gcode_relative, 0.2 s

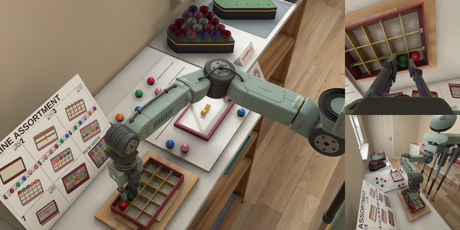R 682 379 71, 0 0 -100, 28 96 0, 26. Base. Camera 221 900 1183, 34 -57 -75, -86 -51 0

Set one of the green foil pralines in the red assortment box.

G91 G1 X0.0 Y0.2 Z-2.1 A0.0 B0.0 C0.0 S22.7
